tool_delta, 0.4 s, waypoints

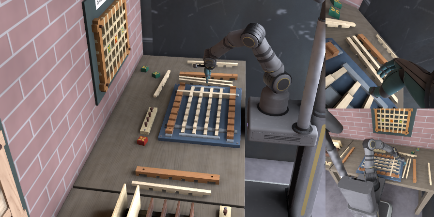R 224 1017 1883, 0 100 -1, 15 0 99, 37, tips 13 14 104, 17 64 105, 4 64 105. Base. Camera 1072, -1 54 84, 100 2 0

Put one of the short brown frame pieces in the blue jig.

R500634518499500499501t500500500i500500500m500499500 B500500500
